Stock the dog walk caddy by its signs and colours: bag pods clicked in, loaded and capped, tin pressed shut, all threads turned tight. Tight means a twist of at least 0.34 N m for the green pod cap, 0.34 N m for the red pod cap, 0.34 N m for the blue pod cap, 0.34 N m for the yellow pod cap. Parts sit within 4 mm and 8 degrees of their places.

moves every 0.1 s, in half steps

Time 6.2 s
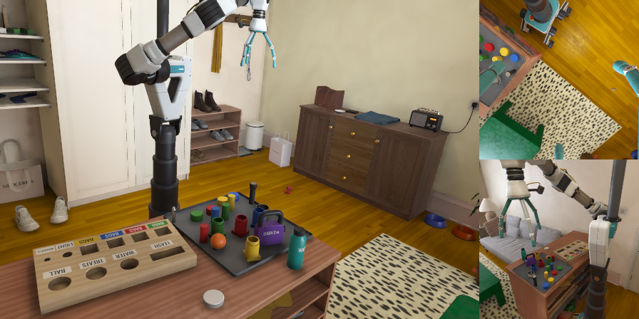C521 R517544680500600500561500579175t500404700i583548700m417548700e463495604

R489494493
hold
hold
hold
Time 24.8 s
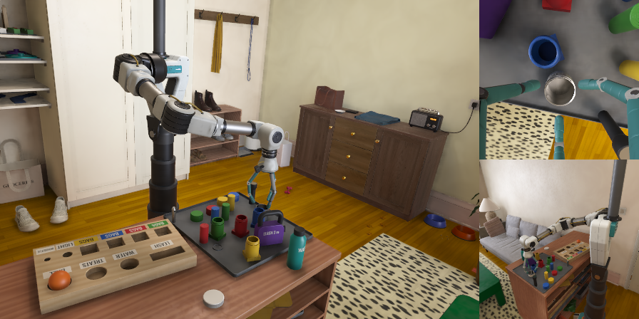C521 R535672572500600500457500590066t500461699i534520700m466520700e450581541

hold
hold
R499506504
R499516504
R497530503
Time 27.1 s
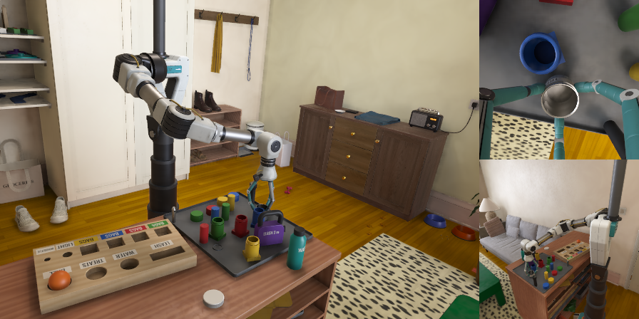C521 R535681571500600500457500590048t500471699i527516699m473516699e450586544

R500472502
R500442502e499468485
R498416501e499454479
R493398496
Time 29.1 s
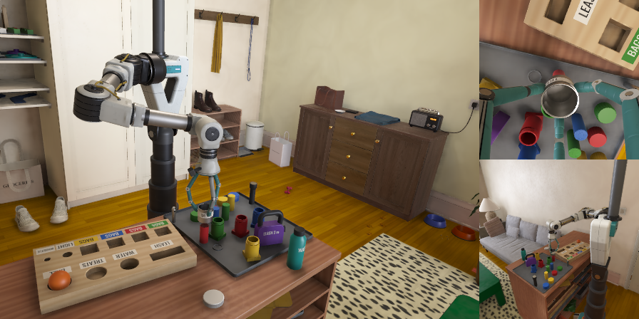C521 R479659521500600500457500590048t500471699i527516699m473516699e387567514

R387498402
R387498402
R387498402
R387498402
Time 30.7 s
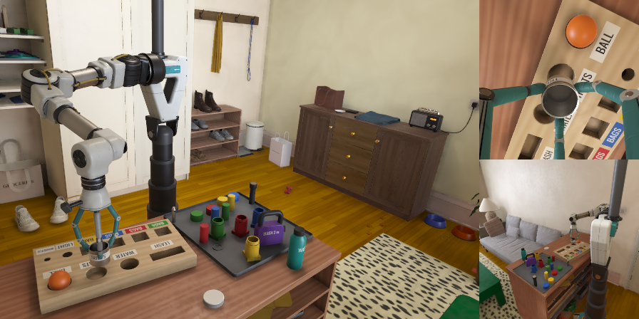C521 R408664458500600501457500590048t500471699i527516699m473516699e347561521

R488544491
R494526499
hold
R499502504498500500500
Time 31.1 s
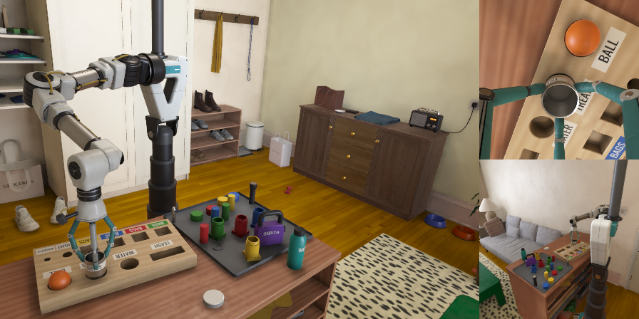C521 R406670456500600500457500590048t500471699i527516699m473516699e349562521

R501498504
hold
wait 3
R501494504
hold
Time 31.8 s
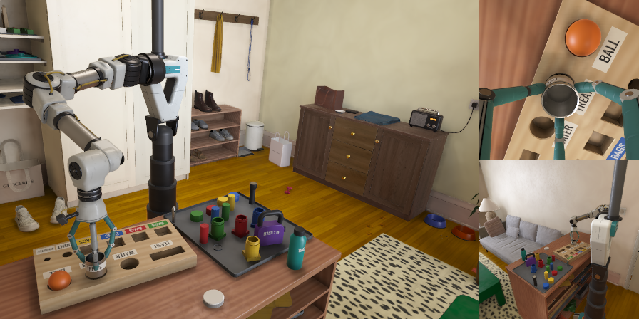C521 R407670456500600500457500590048t500471699i527516699m473516699e349562521

hold
hold
hold
R501500504502500500500
R501504504503500503500t500517496m526486491
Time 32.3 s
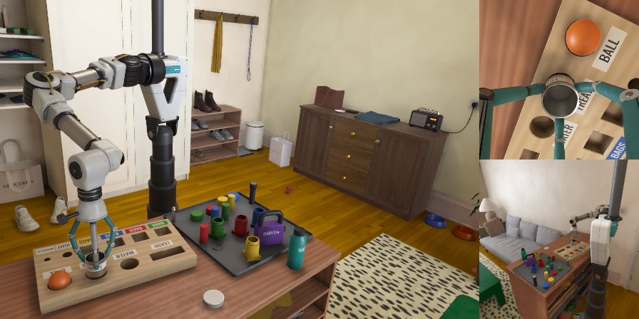C521 R407670456500600500457500590048t500471699i527516699m473516699e349562521

R501508504
R499510504
R499512504
R499512504
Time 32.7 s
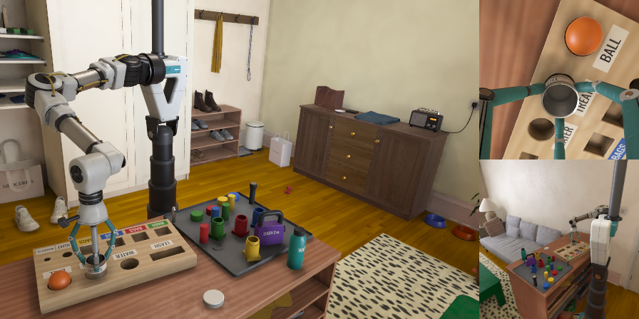C521 R407672457499600501457498590048t500471699i527516699m474516699e351563520

R499510504
R499510504
R499510504500500500500
R499510504
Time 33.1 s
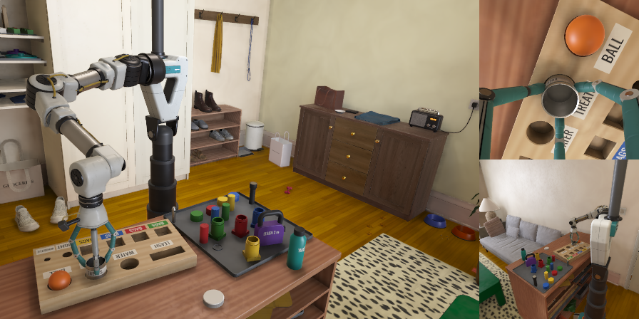C521 R407675457499600502457498590048t500471699i527516699m474516699e351564520

R501510504
R501508504
hold
R499500504i474486491
hold
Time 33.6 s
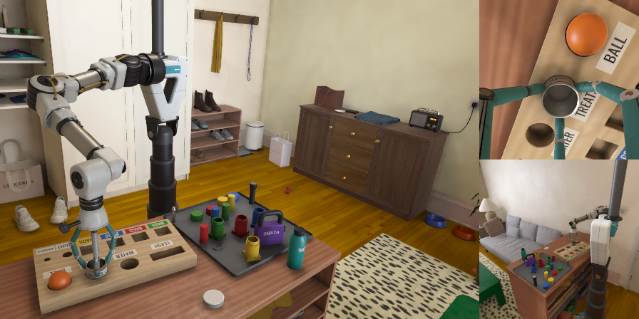C521 R407676457499600502457498590048t500471699i527516699m474516699e352565520

hold
Rt500509499i487493497m513492497
R500496502t500499500i500500501m501500500
R500494502i501500500m499501500
R500490502t500499500i501501500m499501500
R499482504t500498500i501501500m499501500
R501470504t500497500i502501500m498501500
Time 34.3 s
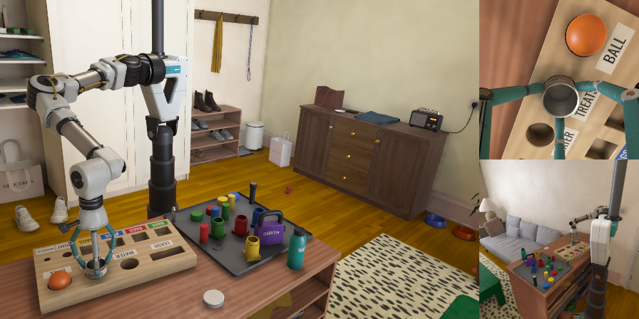C521 R407676457499600502457498590053t500468699i529517700m471518699e352564520

R502452509t500495500i504502500m497501500
R508440516i503501500m497501500
R526438539
R545442564t500502500i497498500m502498500
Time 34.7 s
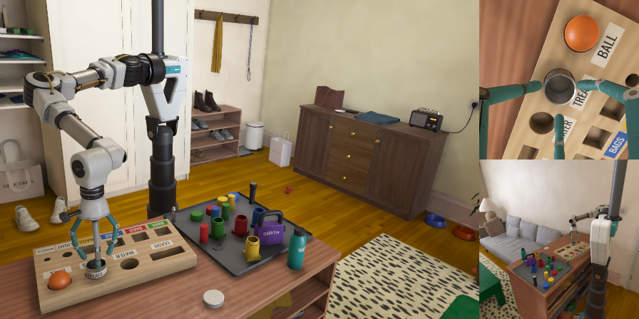C521 R408668459499600502457498590061t500464699i532519700m468519699e349562521

R563454589t500508500i492495500m508495500
R571466601t500511500i489494500m510494500e493488503
R567478598t500511500i490494500m510494500
R558486584t500503500i495497499m504497499
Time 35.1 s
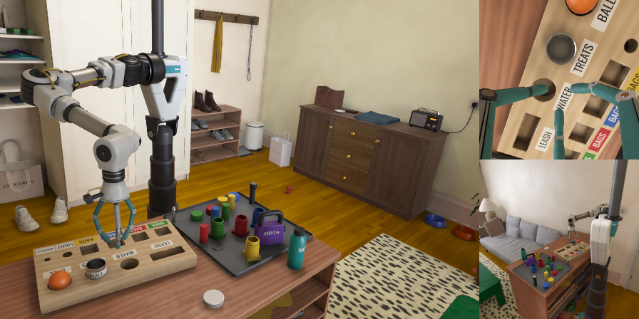C521 R419662473499600501457499590036t500475699i521512700m479512699e347560522

R543492563t500509498i488493496m512493496
R530496546t500499500i499500500m501500500
R528496546500500498500t500506499i493496499m507496499
R534496557t500498501i505502502m496502502
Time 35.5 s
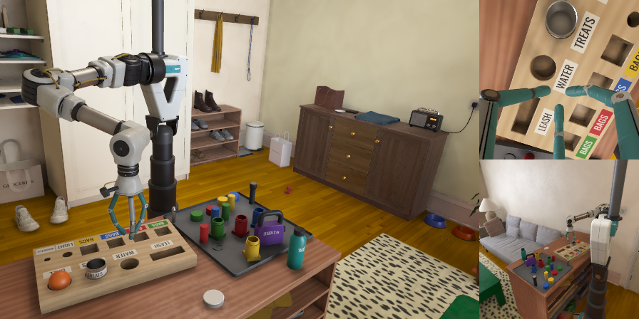C521 R425661482499600501457498590024t500479698i515509698m485509698e347560521

R547494581t500499501i504502501
R556494603
R558494622
R555492632498500500500
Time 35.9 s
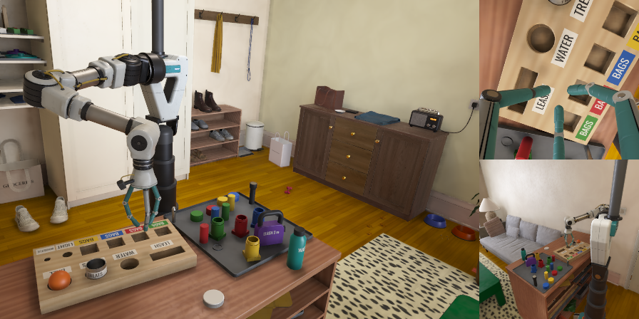C521 R433661496499600501457499590029t500478699i518510699m482510699e349561521

R547492632
R536494626e516502493
R525496602
R516496580
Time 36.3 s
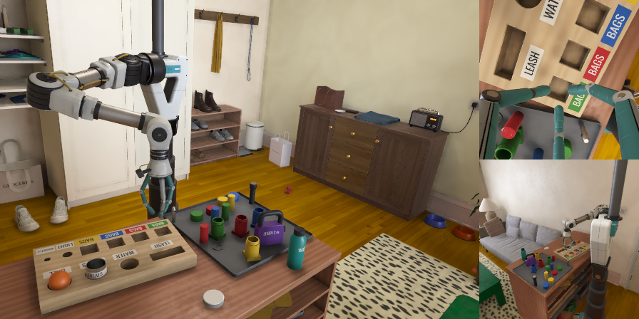C521 R440660516499600500457500590029t500478699i519511699m482510699e352562520

R511496560
R506496553
R507496565
R511498585
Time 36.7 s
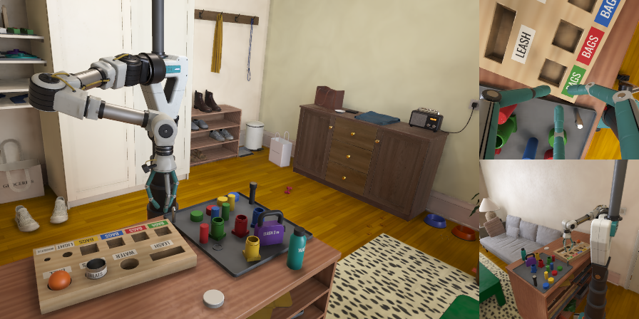C521 R442660525500600500457500590029t500478699i519511699m482510699e354563519

R515504610
R518512623
R518526617500500498500
R514538598
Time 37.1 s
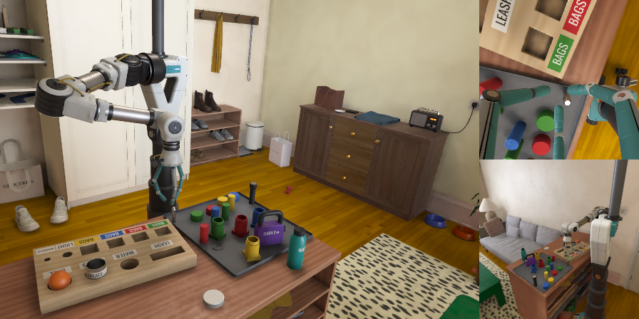C521 R444662543500600500457500590029t500478699i519511699m482510699e360567518

R508540563
R504536534
R501524515
hold
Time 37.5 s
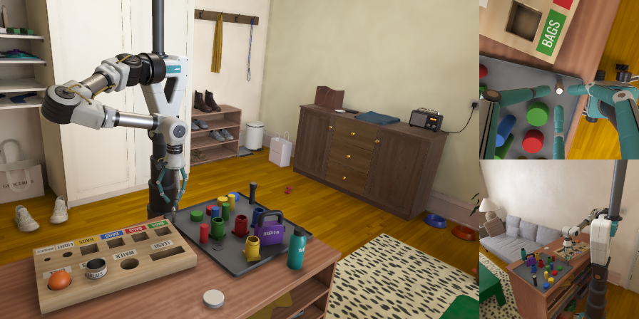C521 R446668550500600500457500590029t500478699i519511699m482510699e364572517

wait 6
R500498502
hold
hold
R500506502
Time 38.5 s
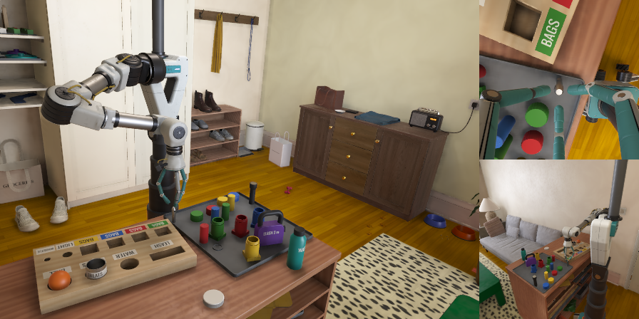C521 R446669550500600501457500590029t500478699i519511699m482510699e364572517

R500516502
R500530502
R501538502498500500500
R501538502
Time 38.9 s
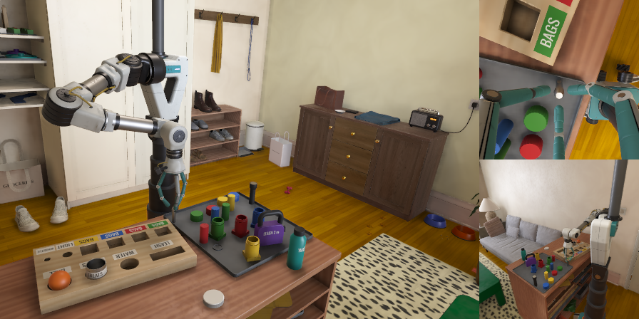C521 R445672550500600500457500590029t500478699i519511699m482510699e365574517

R501530504t500502500i498499500m502499500
R500518502t500505500i496498500m504498500
R500510502
Rt500505500i496498500m504498500
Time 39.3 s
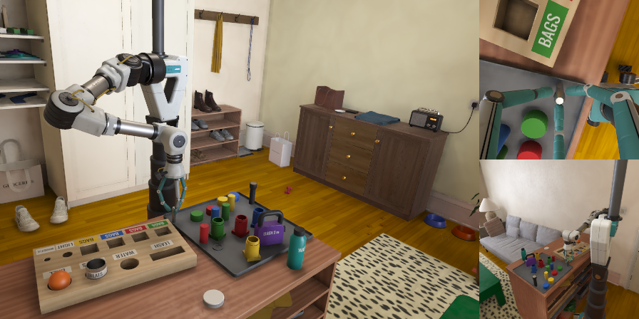C521 R446677550500600500457500590021t500483699i515509699m485508699e365576518

Rt500505500i496498500m504498500
Rt500505500i496498500m504498500
Rt500505500i496498500m504498500
Rt500502499i497498499m503498499
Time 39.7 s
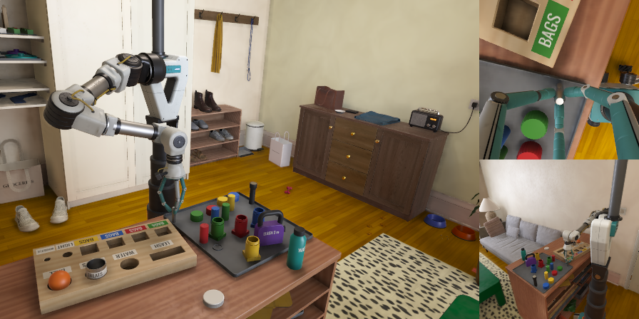C521 R446677550500600500457500590014t500488700i512507700m488507700e365576518

Rt500506497i491495496m509495496
R499492504t500507496i489494495m511494495e499486498
R499482504t500507497i490494496m510494496e495482497
R493462496t500507498e482476500
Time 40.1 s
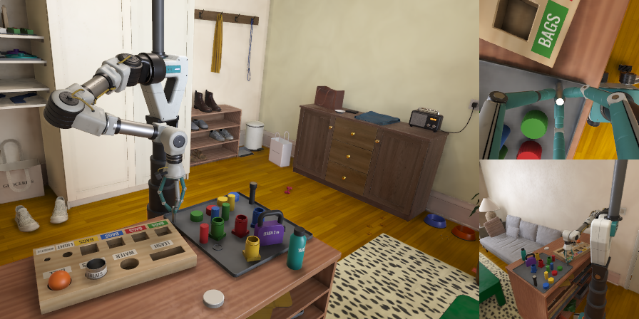C521 R446677550500600500457500590012t500488698i511507699m489506699e366574517

R481442483
R460432462
R435434435
R413448416
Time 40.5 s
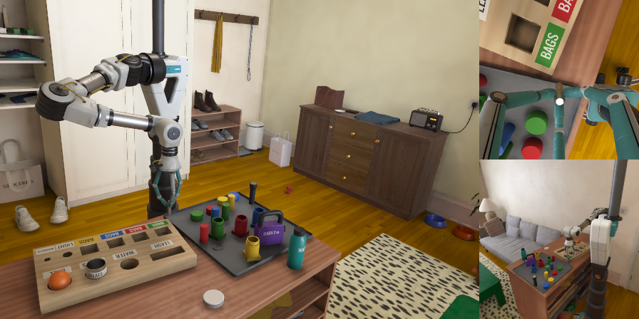C521 R441667545501600500457500590012t500488699i511507699m489506699e357568519

R402460403
R395470397500500502500
R393474395
R394476393
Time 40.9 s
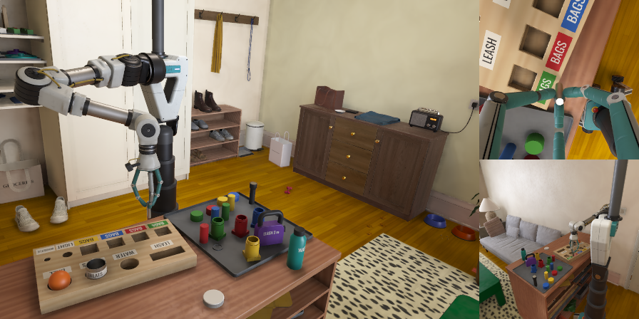C521 R426662531500600500457500590012t500488699i511507699m489506699e338559526

R394476393
R396476393
R393476395e435472550
R395476395e443478548
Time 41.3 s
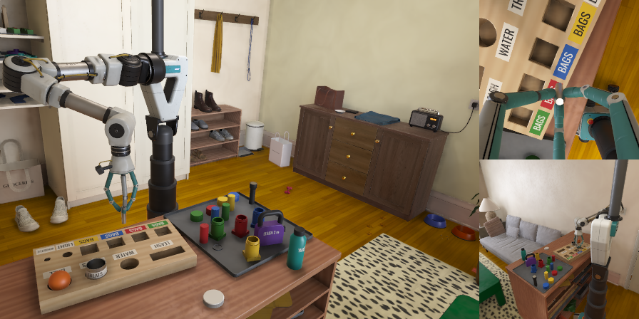C521 R407659511500600500457500590012t500488699i511507699m489506699e325553535

R393476395e453486542
R393476395
R394476393
R394476393
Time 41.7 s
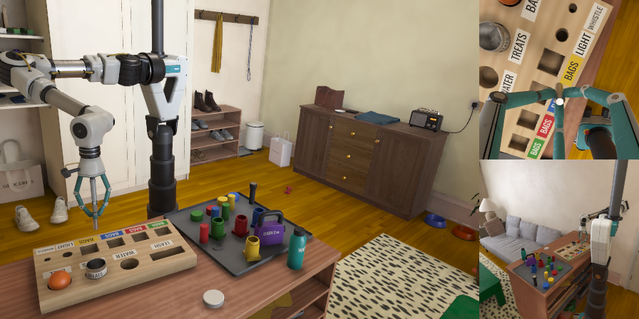C521 R392656495500600500457500590012t500488699i511507699m489506699e318550542

R394476393
R397488398
R403504405
R422532422
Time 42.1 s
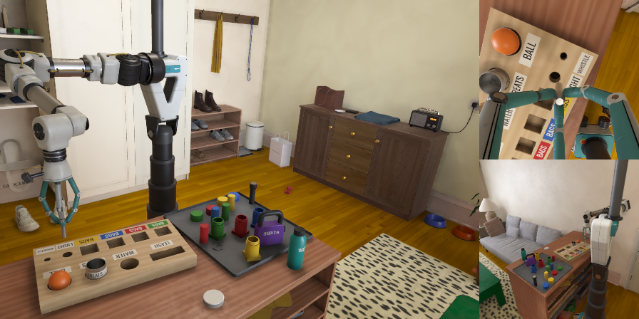C521 R375653478500600500457500590012t500488699i511507699m489506699e317549543

R443556444
R465566467
R481558485
R493538496
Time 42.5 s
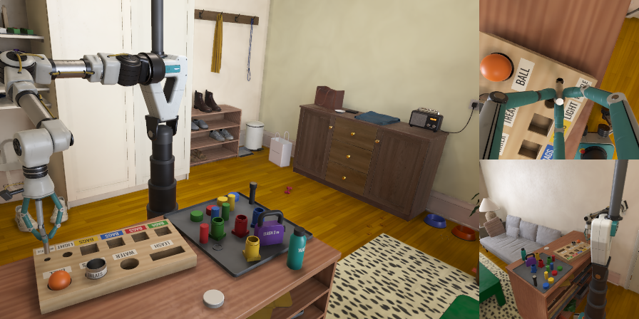C521 R365663468500600500457500590012t500488699i511507699m489506699e320551540

R498520501
hold
hold
hold
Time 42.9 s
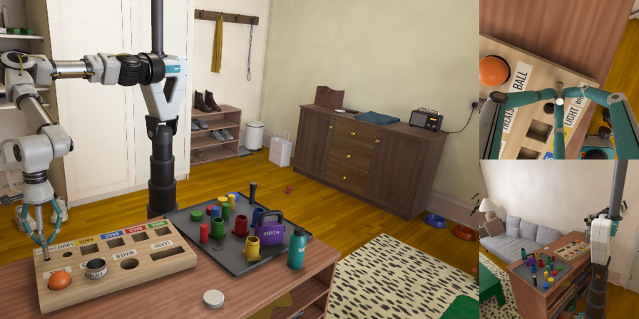C521 R365666468500600500457500590012t500488699i511507699m489506699e321551539

hold
R501496504
hold
R503496505e500508498
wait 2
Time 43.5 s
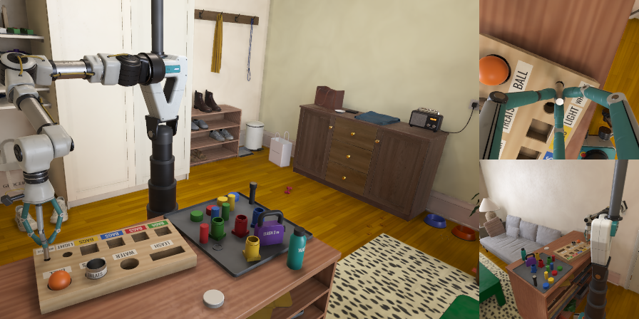C521 R365666468500600500457500590012t500488699i511507699m489506699e321552539

R501496504
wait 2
R499498504502500500500
R499502504504500499500
R500506502
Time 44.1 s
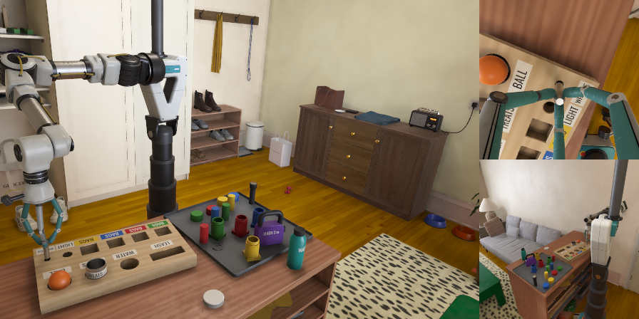C521 R365666468500600500457500590012t500488699i511507699m489506699e321552539

R500510502
R500512502502500500500
R499512504
R501510504
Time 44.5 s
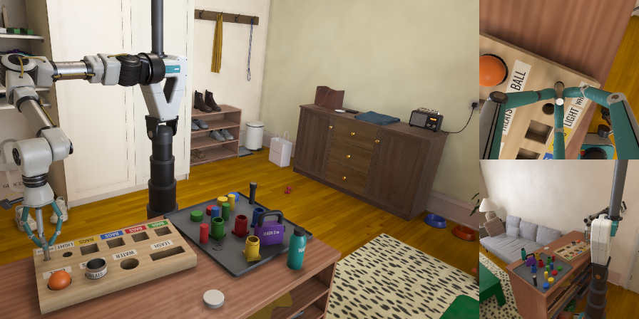C521 R365669468500600502457498590012t500488699i511507699m489506699e322552538

R501510504t500506499i490495497
R501510502
R500510502
R500510502
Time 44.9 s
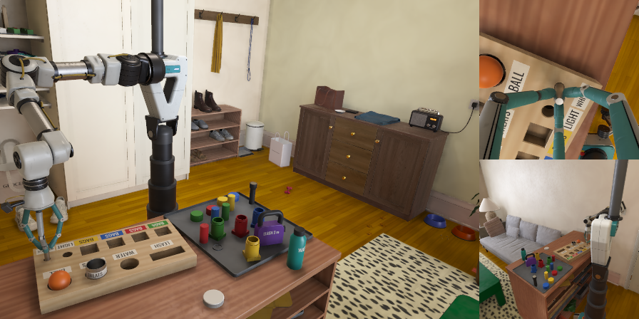C521 R365671468500600502457498590012t500488699i511507699m489506699e323553537

R499510504
R501510504
R501512504
R501512504
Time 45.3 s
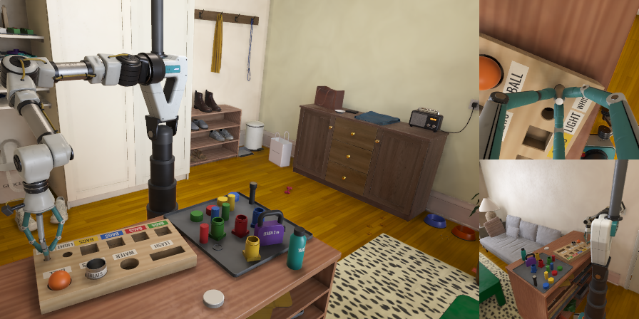C521 R365673468500600502457498590012t500488699i511507699m489506699e324553536

R499512504
R499510504
R499508504
R501506502
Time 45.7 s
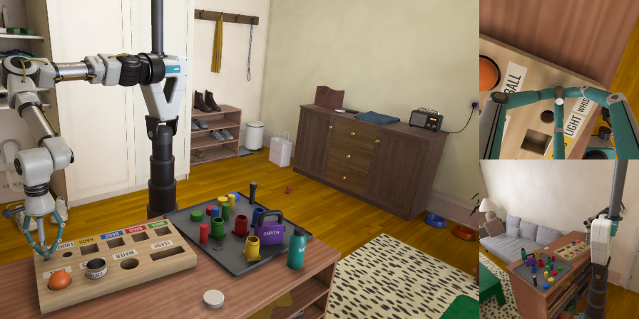C521 R365675468500600502457498590012t500488699i511507699m489506699e325554535

hold
hold
R499500504
hold
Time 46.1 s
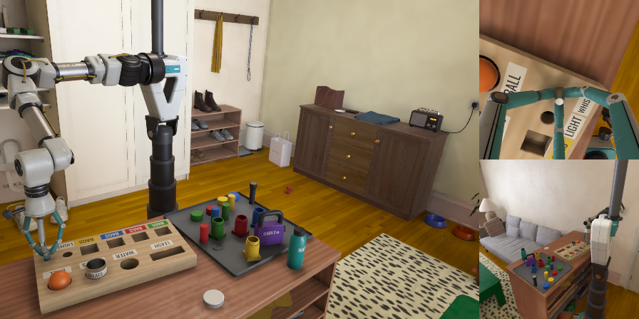C521 R365676468500600502457498590012t500488699i511507699m489506699e325554535

hold
R501498504t500503499i495497498m505497498
R501496502t500500501i500500501m501500500
R501494502t500499500i501500500m499500500
R500490502t500499500i501501500m499501500
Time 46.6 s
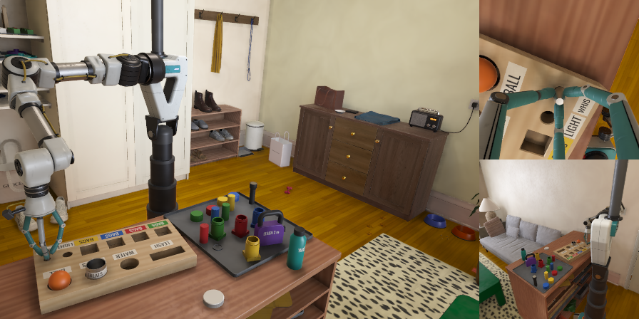C521 R365676468500600502457498590015t500487700i513507700m488507699e325554535

R499480504t500498499i501501499m498501500
R499468504t500497500i502501500m498501500
R505448505t500496500i503502500m497501500
R517432508i502501500m498501500
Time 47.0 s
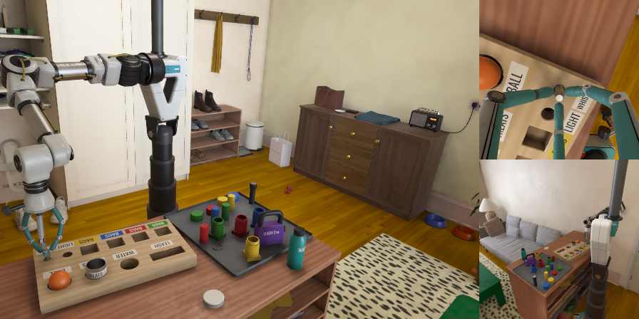C521 R365673468500600502457498590020t500484700i514508699m486508699e323553536

R546424513t500493500i506503500m494504500
R577428522t500488500i510506500m490506500
R611442528t500485500i513507500m487508500
R630456533i509505500
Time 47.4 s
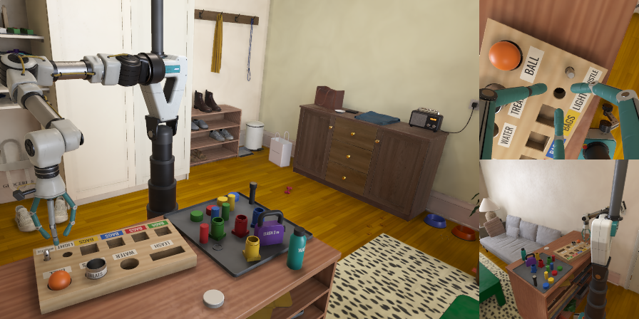C521 R375661470500600502457498590046t500470700i525515700m475514699e323552537

R640472535
R644482536
R646488536498500500500
R646492536
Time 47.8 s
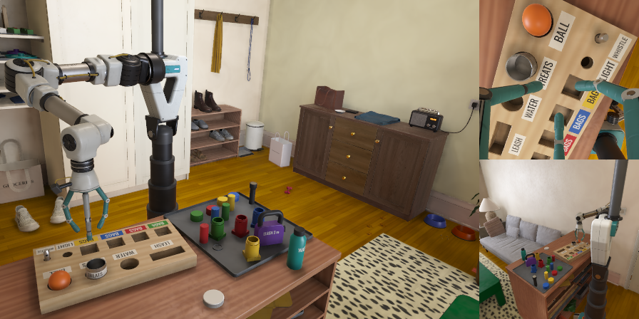C521 R395658475500600502457498590056t500465700i530517700m470517699e331555530

R646494536
R645494538
R646494536e591518454
R646492536e601520456
